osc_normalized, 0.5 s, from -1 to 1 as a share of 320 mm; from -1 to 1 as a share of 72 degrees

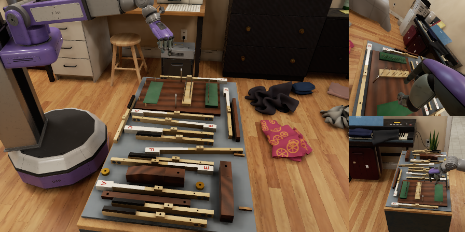R 671 -328 194, 0 1 -100, 56 -83 0, 11, tips 16 24 121, 16 64 122, 6 36 86, -9 31 78, -18 32 70. Base. Camera 476 -1387 663, 17 77 -61, 98 -21 0

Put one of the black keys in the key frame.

[-0.267, -0.364, -0.100, -0.001, 0.002, -0.324, 0.70, -0.002, 0.011, 0.002, 0.000, 0.000, 0.000, 0.000, -0.003, 0.002, 0.000, 0.000, 0.000, 0.000, 0.000, 0.000, 0.000, 0.000, 0.000]
